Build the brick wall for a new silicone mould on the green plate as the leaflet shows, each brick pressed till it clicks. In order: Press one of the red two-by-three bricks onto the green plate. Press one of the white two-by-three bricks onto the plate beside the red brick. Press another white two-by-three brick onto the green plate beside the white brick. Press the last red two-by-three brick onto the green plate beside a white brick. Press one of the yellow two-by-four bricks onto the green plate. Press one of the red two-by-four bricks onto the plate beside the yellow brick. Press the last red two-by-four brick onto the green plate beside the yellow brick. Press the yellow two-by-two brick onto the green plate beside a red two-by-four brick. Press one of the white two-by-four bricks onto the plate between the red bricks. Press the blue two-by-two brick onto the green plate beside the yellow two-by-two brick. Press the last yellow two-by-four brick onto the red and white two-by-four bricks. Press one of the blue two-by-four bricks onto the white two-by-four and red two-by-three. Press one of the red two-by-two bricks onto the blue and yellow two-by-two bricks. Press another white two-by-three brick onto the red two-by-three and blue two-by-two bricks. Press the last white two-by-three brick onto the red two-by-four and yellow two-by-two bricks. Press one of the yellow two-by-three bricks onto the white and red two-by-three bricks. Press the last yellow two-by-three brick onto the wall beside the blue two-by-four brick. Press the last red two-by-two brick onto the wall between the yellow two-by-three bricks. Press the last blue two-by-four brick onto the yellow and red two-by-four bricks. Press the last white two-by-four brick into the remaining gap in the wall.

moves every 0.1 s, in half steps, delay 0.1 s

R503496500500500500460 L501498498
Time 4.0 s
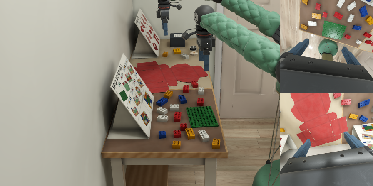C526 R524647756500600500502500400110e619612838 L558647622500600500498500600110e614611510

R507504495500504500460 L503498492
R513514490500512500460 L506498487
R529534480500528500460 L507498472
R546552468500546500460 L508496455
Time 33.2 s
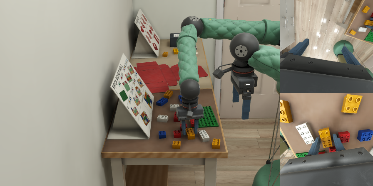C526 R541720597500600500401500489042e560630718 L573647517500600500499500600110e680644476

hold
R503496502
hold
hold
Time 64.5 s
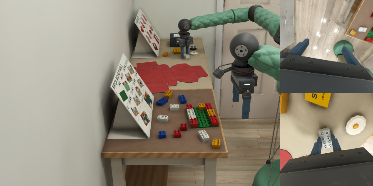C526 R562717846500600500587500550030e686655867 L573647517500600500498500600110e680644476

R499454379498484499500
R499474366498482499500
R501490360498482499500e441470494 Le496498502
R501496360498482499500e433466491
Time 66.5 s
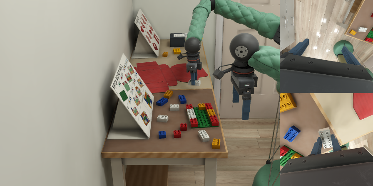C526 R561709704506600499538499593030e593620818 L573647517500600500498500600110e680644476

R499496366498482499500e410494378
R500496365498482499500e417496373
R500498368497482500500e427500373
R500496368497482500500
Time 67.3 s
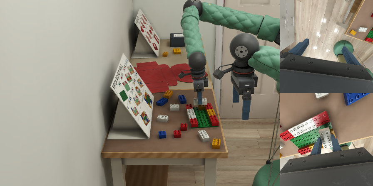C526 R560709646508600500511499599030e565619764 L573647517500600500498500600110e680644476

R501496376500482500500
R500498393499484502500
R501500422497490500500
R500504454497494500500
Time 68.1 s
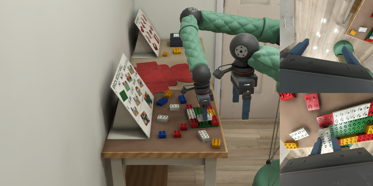C526 R560710617509600500497500600030e560623739 L573647517500600500499500600110e680644476

hold
hold
hold
R501496506
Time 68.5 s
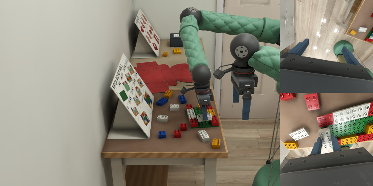C526 R560710617509600500497500600030e560623739 L573647517500600500498500600110e680644476

hold
hold
R502498501
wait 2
R502506501
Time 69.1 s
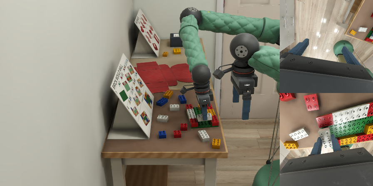C526 R560711617509600500497500600030e560623740 L573647517500600500498500600110e680644476

R502514501
R502514501
R500506503
R500504503501500508500
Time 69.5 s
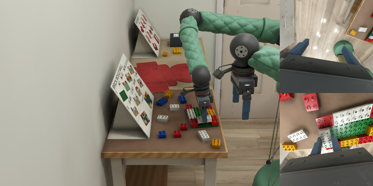C526 R560713617509600500497500600030e560625740 L573647517500600500498500600110e680644476

R502506501499500517500
R503502500499500514500
R502498501499500507500
hold
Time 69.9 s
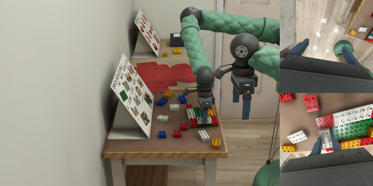C526 R560714617500600500497500600030e561622739 L573647517500600500498500600110e680644476

hold
R502504501
R502510501
R503512502
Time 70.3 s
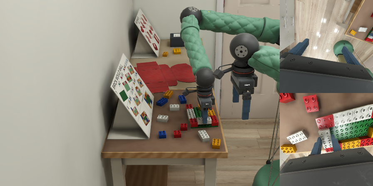C526 R559716617500600500497500600030e561622738 L573647517500600500498500600110e680644476

R500512503
R502520501
R502528501e495520483
R503530502
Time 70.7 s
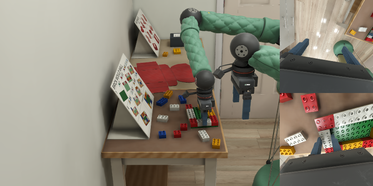C526 R559718617500600500497500600031e560623738 L573646517500600500499500600110e680644476

hold
R503514502
R503502502
R503500502
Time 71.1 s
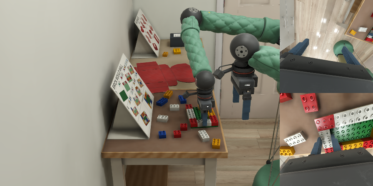C526 R559718617500600500497500600030e560623738 L572647517500600500498500600110e680644476

hold
hold
hold
R503500502500502500513
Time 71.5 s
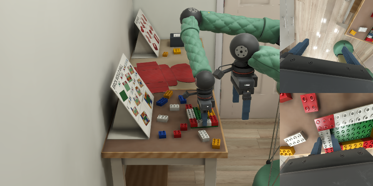C526 R559718617500600500497500600030e560623738 L573647517500600500498500600110e680644476

hold
hold
hold
R500492500
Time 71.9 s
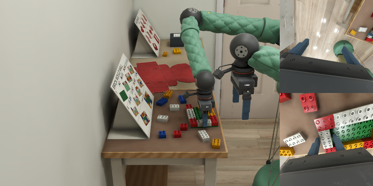C526 R559719617500600500498500600043e560623738 L573647517500600500498500600110e680644476

R488468496
R470446489500498500500
R436448477
R406468467
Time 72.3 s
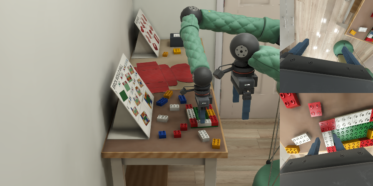C526 R552711614500600500497500600043e561621736 L573647517500600500498500600110e680644476

R390486461500498500500
R384494459
R384496459499498502500
R389498460499498502500
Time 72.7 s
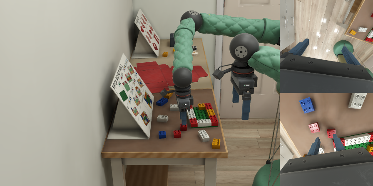C526 R528709605501600500496500600043e560626726 L572647517500600500498500600110e680644476

R402502466
R418508471500498503500
R448526482
R473540492
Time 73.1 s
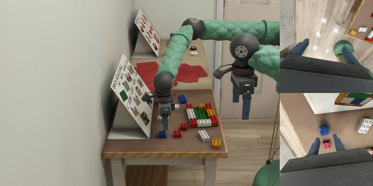C526 R511712599501600500495500600043e560633715 L573647517500600500499500600110e680644476

R490542500e500534474
R499532502e501526480
R502514501
hold
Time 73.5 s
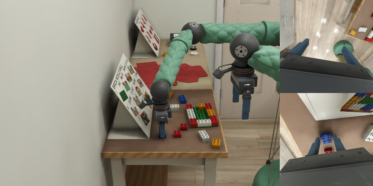C526 R510719599500600500495500600043e559636713 L573647517500600500499500600110e680644476

hold
hold
R502498501500500500460
R503498502500500500460
R503496502500500500460
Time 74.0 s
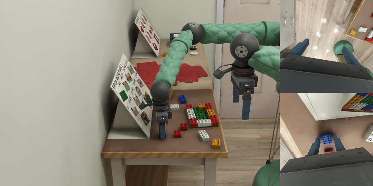C526 R510720599500600500495500600031e559636713 L573647517500600500498500600110e680644476

R500496503500500500490
R502494504500500500490
R512480514498500499490
R525462533
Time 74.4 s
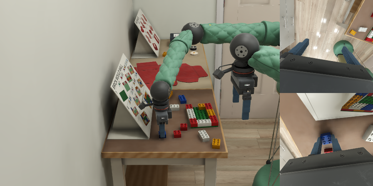C526 R510718600500600500495500600030e559635714 L573647517500600500499500600110e680644476

R549450564500500497500
R569450590501502493500
R581464607500502490500
R585484611500502490500
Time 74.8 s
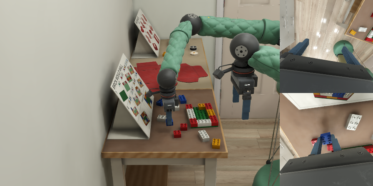C526 R523709616503600500496500600030e559627735 L573647517500600500499500600110e680644476

R587496612500502490500
R587498610502500491500e514492601
R588498611503500490500e519492599
R587498610500502490500e523496600
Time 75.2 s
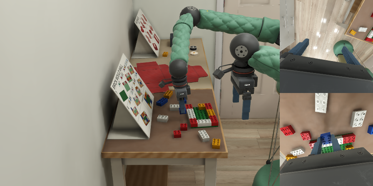C526 R541709639509600500496500600030e563624760 L573647517500600500498500600110e680644476

R575500598500502490500
R562502583
R540504552501500496500
R520506526
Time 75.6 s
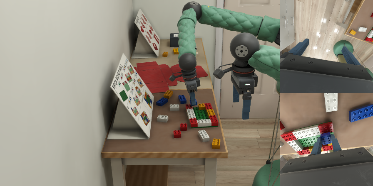C526 R553710656513599500497500600030e568623777 L573647517500600500498500600110e680644476

R510504510
R505500504501500498500
hold
hold
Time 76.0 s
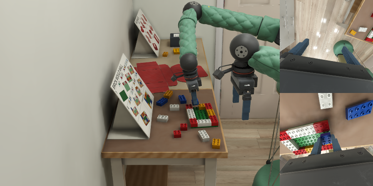C526 R554711657514599501497500600030e568623777 L573647517500600500498500600110e680644476

R500506503
R500514503
R502512501
R500506500499502504500
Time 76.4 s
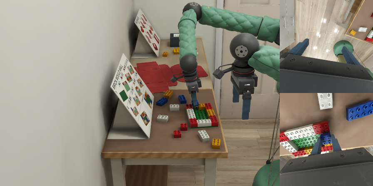C526 R554713657514599501497500600030e568625777 L573647517500600500499500600110e680644476

R500504503499502517500
R503504502499500527500
R504502501498498522500
hold
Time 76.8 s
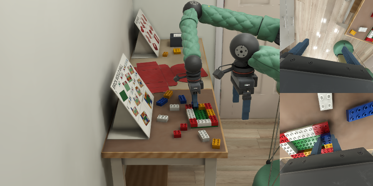C526 R554714657501600500497500600030e569622778 L573647517500600500498500600110e680644476

hold
hold
hold
R503502502
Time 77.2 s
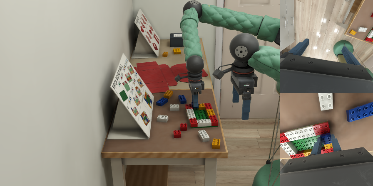C526 R554714657500600500497500600030e569622778 L573647517500600500499500600110e680644476

R503508502
R500512503
R500512503
R502516501
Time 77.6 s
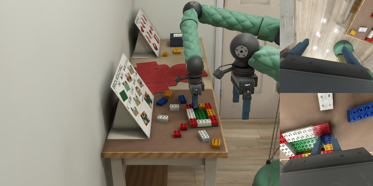C526 R554717657501600500497500600030e568623777 L573647517500600500498500600110e680644476

R502518501
R502516501
hold
R503508502
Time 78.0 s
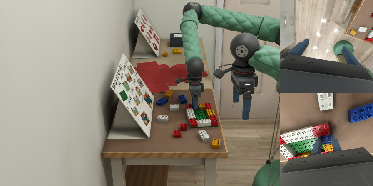C526 R554718657500600500497500600030e568624777 L573647517500600500498500600110e680644476

R503502502
R503500502
hold
hold
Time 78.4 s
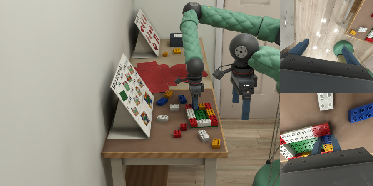C526 R554718657500600500497500600030e568624777 L572647517500600500498500600110e680644476

R502500501500500500513
hold
hold
hold
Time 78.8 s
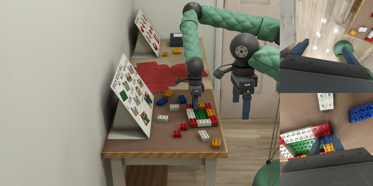C526 R554718657500600500497500600043e568624777 L573647517500600500498500600110e680644476

R502484504
R502462504e504478498
R491456518500488500500e508480512
R475470541500470500500
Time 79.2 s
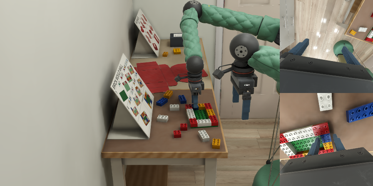C526 R553713659500600500494500600043e569620779 L573647517500600500499500600110e680644476

R455488566500452500500
R444496583500440500500
R438498591500434500500
R437498593500430500500e526522561
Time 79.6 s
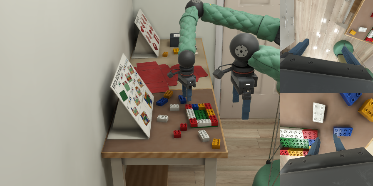C526 R542712675500600500455500589043e575624793 L572647517500600500499500600110e680644476

R438498591500432500500e525520553
R439498592500430500500e526520551
R444498586499436502500
R452500574500446503500
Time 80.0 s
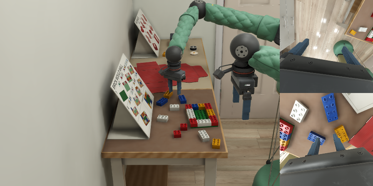C526 R529712693501600500418501557043e581628805 L573647517500600500498500600110e680644476

R462508554502460501500
R481522531500476500500
R492530514500490500500
R498532506
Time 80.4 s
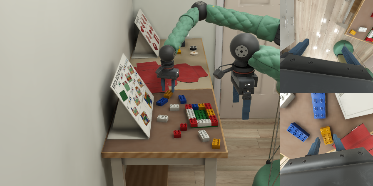C526 R523716701500600500408500540043e583632809 L573647517500600500498500600110e680644476

R502524501
hold
hold
hold
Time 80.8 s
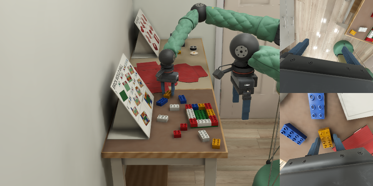C526 R523719701500600500408500540043e583633809 L573647517500600500499500600110e680644476

R502498501
hold
hold
R502498501
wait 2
R502498501500498500460
R502498501500498500460
R502498501500500500460
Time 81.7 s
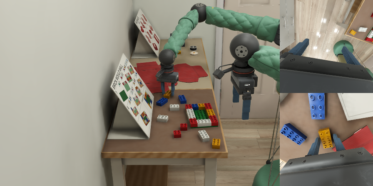C526 R523720701500600500408500539036e582633809 L573647517500600500498500600110e680644476

R502498501500500500464
hold
hold
R507488495499504502500
R514472483499508502500e491484483
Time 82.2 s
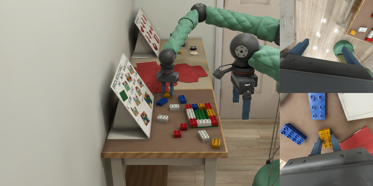C526 R523719700500600500408500540030e582633809 L573647517500600500498500600110e680644476

R526456457500518500500
R542446424500530500500
R554456400500538500500
R560472389500544500500e458474418
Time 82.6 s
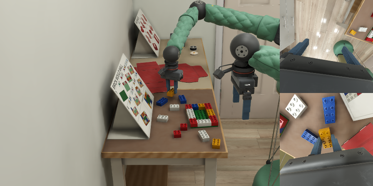C526 R531710686500600500418500557030e578627800 L573647517500600500498500600110e680644476

R560490389500544500500
R560496389500544500500
R561498390498544499500
R561498390498544499500e463490399
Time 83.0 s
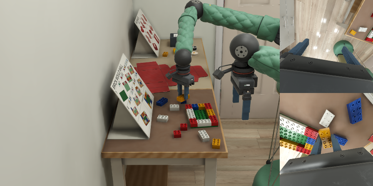C526 R543709662500600501440499580030e570623782 L573647517500600500499500600110e680644476

R563496389498544499500
R561496390500544500500
R561496388499546502500
R559498391499544502500
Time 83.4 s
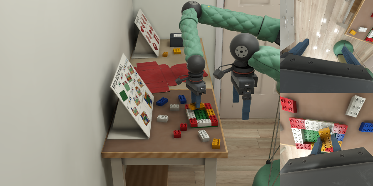C526 R556709638500600501470499595030e564619759 L573647517500600500498500600110e680644476

R556498401500540500500e483494392
R550496415500534500500e490490400
R536496439497526500500
R519498467497514500500
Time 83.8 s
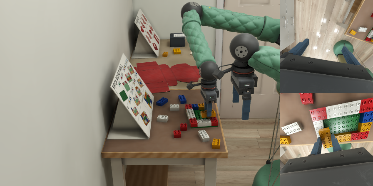C526 R566709620500600501494499600030e562616741 L573647517500600500499500600110e680644476

R508498486498506499500
R504496498500502500500
hold
hold
